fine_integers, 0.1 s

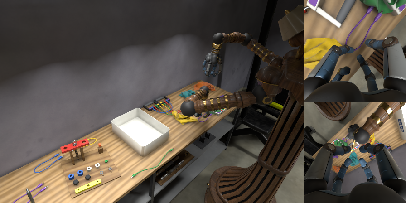R 547 63 487, 1 0 -100, 99 14 0, 44, tips 0 -32 178, 31 0 179, 0 31 178, -32 0 179. L 538 48 74, -2 -22 -98, -13 -97 22, 70, tips 0 55 179, 19 0 179, 0 -34 132, -20 0 179. Base. Camera -186 1469 1170, 59 -60 -54, -69 -72 5
54715,6325,48654,20590,23661,35,4351,0,-3173,17847,3145,-8,17861,24,3138,17850,-3168,-5,17873,53831,4783,7367,29149,-1918,-66,6960,0,5496,17876,1936,13,17883,7,-3424,13234,-1986,-7,17877,0,0,0

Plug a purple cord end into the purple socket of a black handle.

54703,6304,48648,20588,23660,34,4362,0,-3181,17847,3129,-8,17885,24,3148,17846,-3178,-5,17869,52511,1898,6811,28901,-369,-29,6974,0,5550,17939,1947,14,17881,7,-3433,13226,-1995,-8,17875,-1,-2,-1
